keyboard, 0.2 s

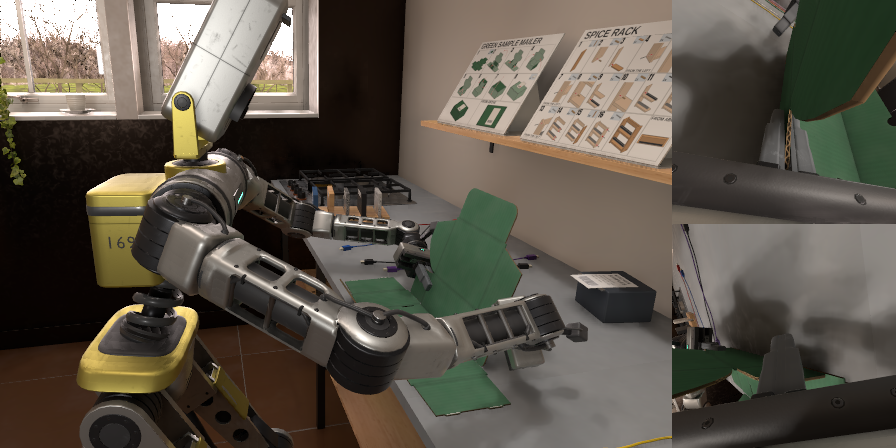R 310 465 828, 8 62 78, 16 77 -62, 0. L 220 459 1076, 14 29 -95, -92 -31 -23, 2. Base. Camera 511, 0 28 96, 100 -1 0

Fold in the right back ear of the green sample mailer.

R> a21 r4 s7 k1 e2 l3 L> x2
